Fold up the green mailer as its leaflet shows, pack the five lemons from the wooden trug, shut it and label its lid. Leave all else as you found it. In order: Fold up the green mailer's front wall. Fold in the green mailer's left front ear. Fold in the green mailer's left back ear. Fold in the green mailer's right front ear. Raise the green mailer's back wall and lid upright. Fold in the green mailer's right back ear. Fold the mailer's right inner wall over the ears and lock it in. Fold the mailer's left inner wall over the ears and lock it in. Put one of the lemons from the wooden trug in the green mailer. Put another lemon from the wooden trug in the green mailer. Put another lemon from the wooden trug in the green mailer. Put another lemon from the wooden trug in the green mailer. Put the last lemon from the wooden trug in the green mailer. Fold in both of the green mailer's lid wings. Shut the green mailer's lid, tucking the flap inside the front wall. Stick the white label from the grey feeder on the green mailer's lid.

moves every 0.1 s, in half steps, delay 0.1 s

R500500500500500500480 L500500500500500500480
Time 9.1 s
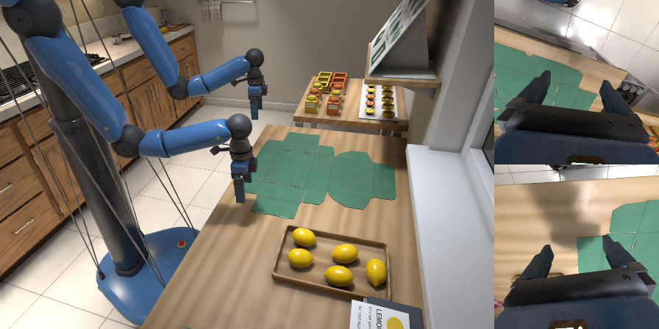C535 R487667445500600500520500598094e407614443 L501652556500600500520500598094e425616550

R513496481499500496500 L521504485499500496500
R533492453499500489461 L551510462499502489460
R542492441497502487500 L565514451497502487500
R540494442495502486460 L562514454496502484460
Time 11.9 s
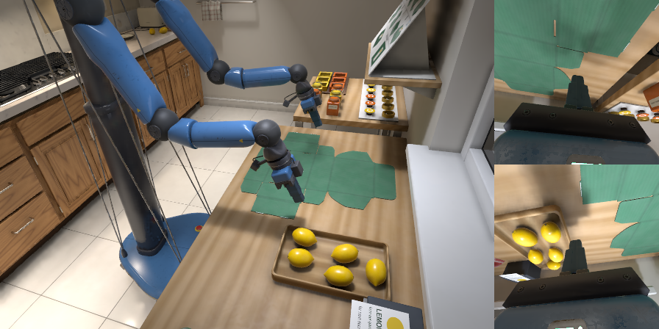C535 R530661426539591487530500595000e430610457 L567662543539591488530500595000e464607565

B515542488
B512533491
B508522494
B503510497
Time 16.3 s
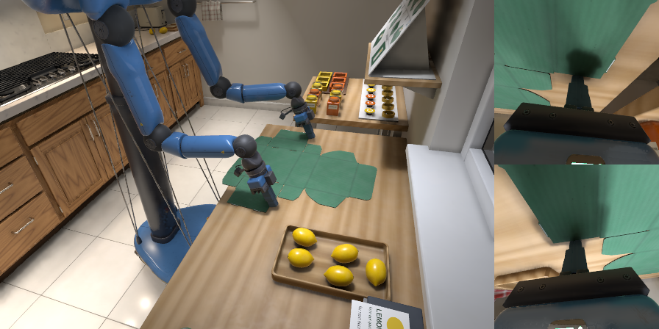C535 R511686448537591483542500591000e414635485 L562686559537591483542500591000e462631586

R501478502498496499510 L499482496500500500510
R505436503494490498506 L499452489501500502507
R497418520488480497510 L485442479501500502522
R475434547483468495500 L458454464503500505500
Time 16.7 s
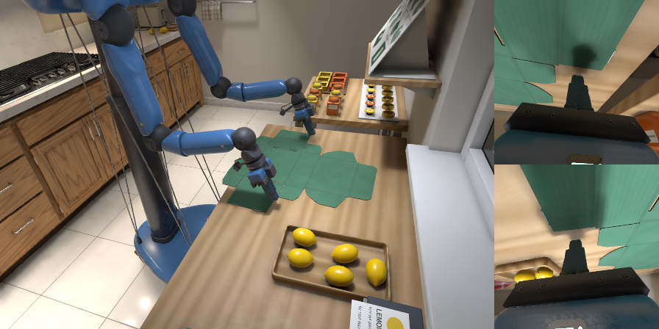C535 R511675450540590482534504594010e413635486 L561678557536592483542500591007e462631585

R456460571475454493510 L439474457504500507535
R443480590470442490500 L433484455502500507500
R437496599466434489524 L435492458502500509540
R439504598461430490500 L438498459504500509536
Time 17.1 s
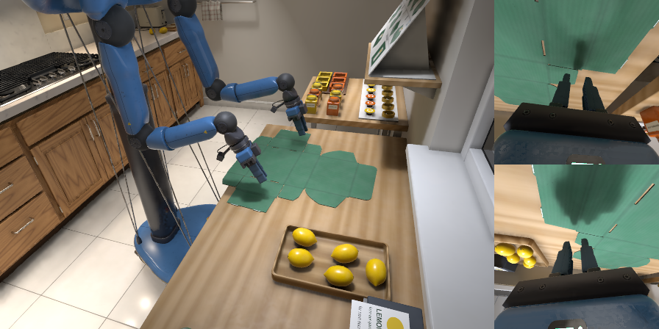C535 R500669469553583482494525597031e391636491 L547674547531594486541500591041e455633584

R442512596461430490509 L440500459504500509540
R444516595464432488500 L442502462504500509527
R439520598464432488500 L431506455504500509515
R436528603465432491500 L413514444503500511500
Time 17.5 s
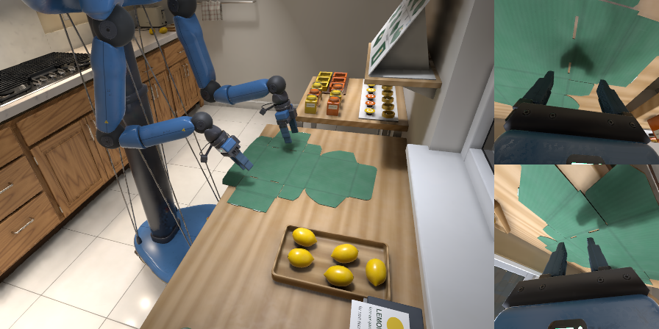C535 R489672487565575488456550575040e373632488 L535674539526596489541500591084e452634583

R435538605467436491500 L415520445504500509500
R437546599473446493500 L438526461502502507500
R447546583481458495500 L461532475501502504500
R471528546490478497500 L481538485501500504500
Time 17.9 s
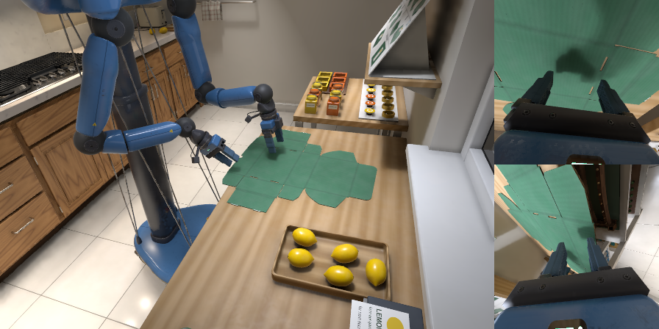C535 R474681511572569503434568533040e365626467 L518680529520598491541499591084e445635583

L493536494
R499502502500498500500 L498526499
L498518501
L499512502
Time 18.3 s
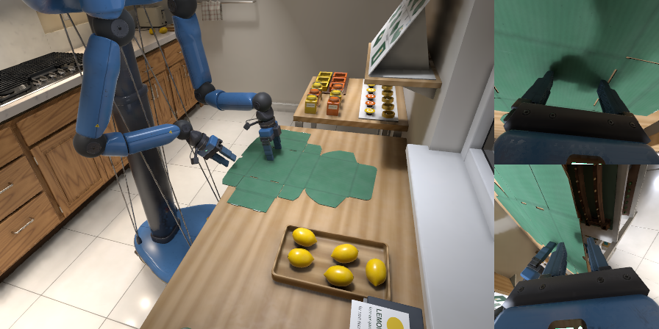C535 R473682513573569504433568530040e366626465 L517686528519598492541500591084e444635583

L500512500
hold
hold
hold
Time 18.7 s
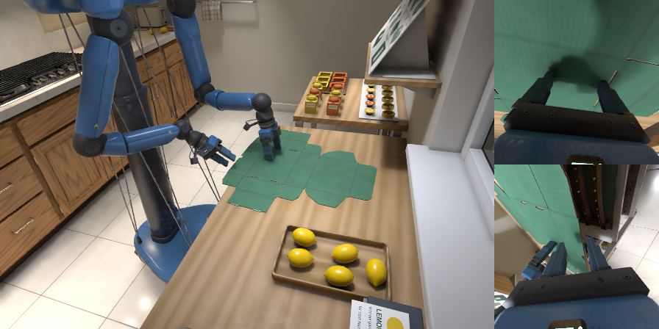C535 R472682513573569505433568530040e366626465 L517686528519598491541500591084e444635583

hold
hold
R502500501
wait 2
R518516501
R533528500
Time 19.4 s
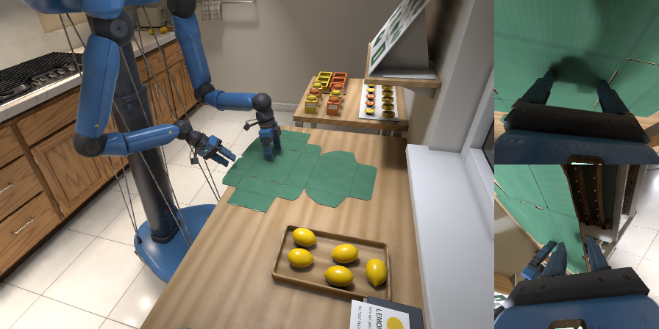C535 R473683513573569505433568530040e367626467 L517686528519598491541500591084e445635583

R533522500
R529506499
R522482495
R519462492
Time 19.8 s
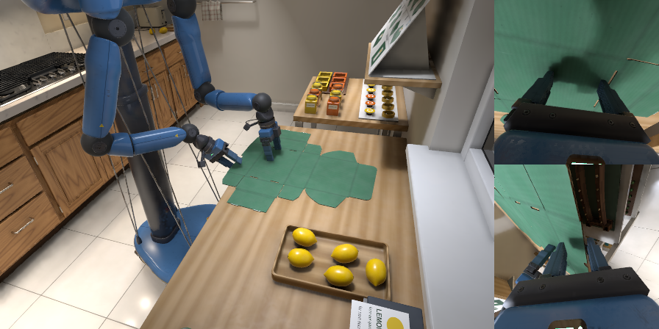C535 R479687513573569505433568530040e369629472 L517686528519598491541500591084e445635583

R519454492
R523452492500502500497
R529454491501502502500
R534462490505500505500
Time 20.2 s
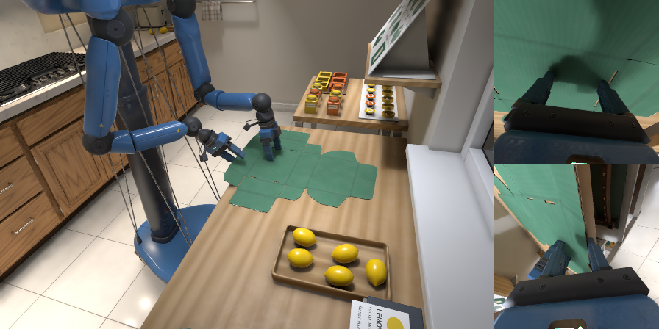C535 R483677511571570504432567530041e369629476 L518686528520598491541500591084e445635583

R534472488509500515500
R532484488510502523490
R529490491513502528500
R525496492516500533497
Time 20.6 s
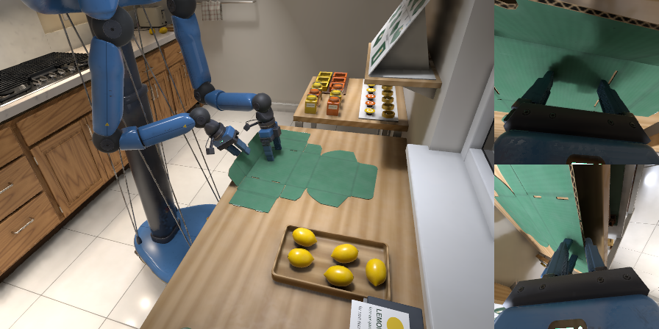C535 R489672509561579509424555535032e378633484 L518686528520598491541500591084e445635583

R525500492516500533500
R527504493514500533500
R526508495515500531500
R524514496513500528500
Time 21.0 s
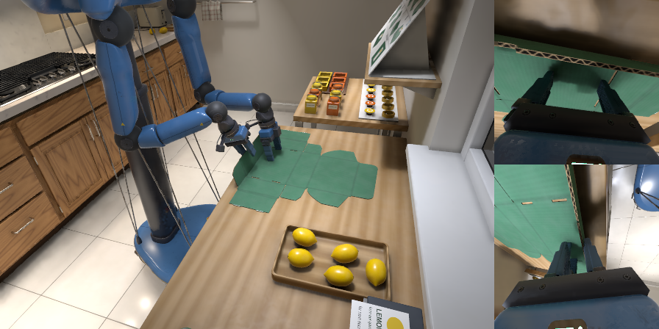C535 R493672507539590520413529540030e395636489 L518686528520598491541500591084e445635583

R518528503508500519500
R514538510504500509500
R508528508
R503512503501500502471
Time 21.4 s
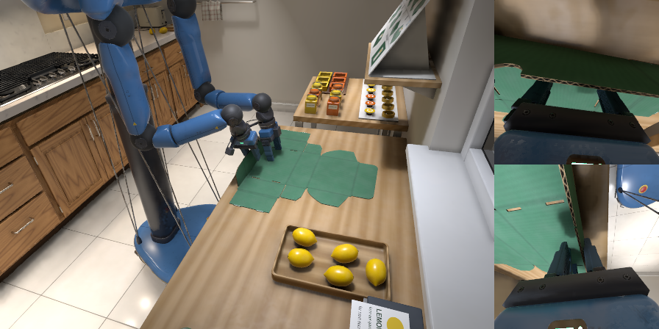C535 R496678508528593525410516541029e401636490 L518686528520598491541500591084e445635583

R498506501504502509500
R493506504508502517500
R490506506509500521500
R490506506507500520500
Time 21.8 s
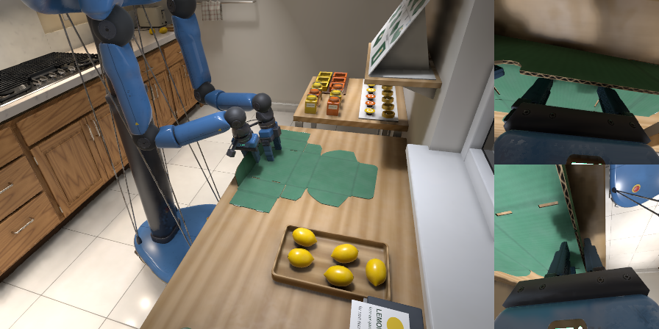C535 R495679509520594529409506542023e405636490 L518686528520598491541500591084e445635583

R493504502505500512500
R498502501
hold
hold
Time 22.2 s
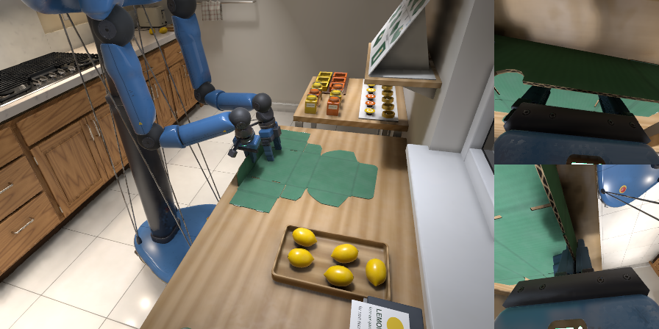C535 R494680510514594531409500541007e407636490 L518686528520598491541500591084e445635583

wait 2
L499456504497502497494
L498402508491504494473
L497388518486506490500
R493502502 L492410531485506488460
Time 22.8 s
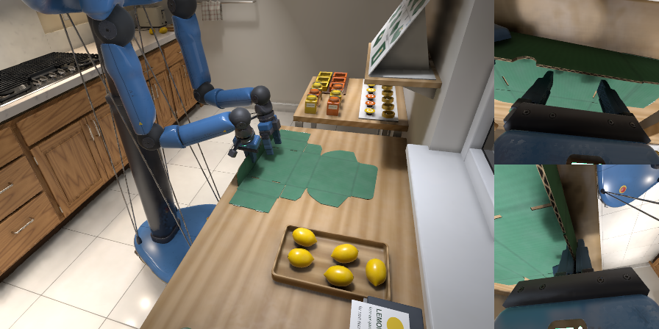C535 R494680510514594531409499541007e407636490 L517673529523596486543503590084e442635585

R475502508501504502500 L486434544488504491460
R459502514501504502500 L484452554491504496460
R470502513 L482464559494502498460
L482474561496500499460
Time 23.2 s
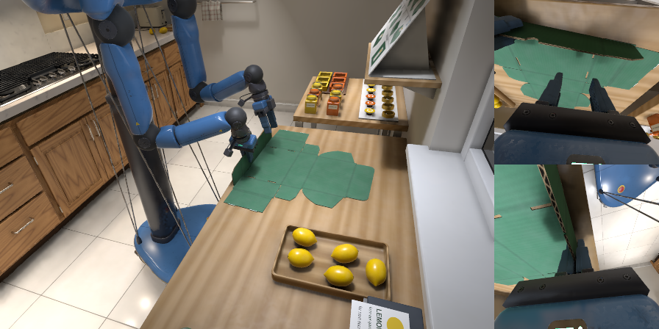C535 R489680511514594531410499543007e402636490 L515660538527594478546508589045e437636590

R498502501 L480480569496498501460
L477486579497496503500
L476504576498496508500
L477528564500494515500
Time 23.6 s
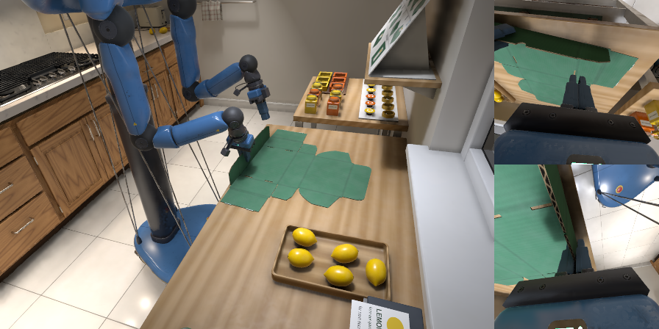C535 R488680512514594531410499543007e401636490 L509655555526593474544512589000e425636595

L482566545503498519500
L489592524503502521500
L507580506502500515500
L525550490
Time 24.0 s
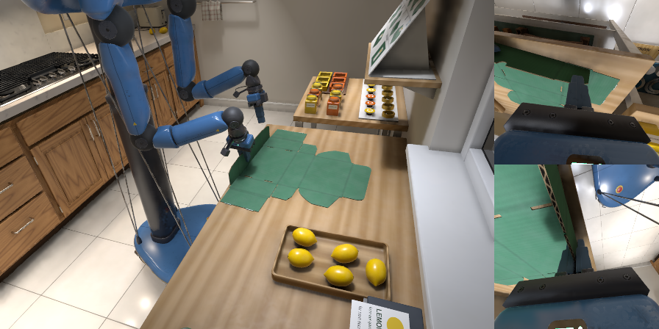C535 R488680512514594531410499543007e401636490 L506671564513596475541517589000e424636595

L541522478501500498500
L552506468501500496500
L550500453502500492500
L536500441504498491500
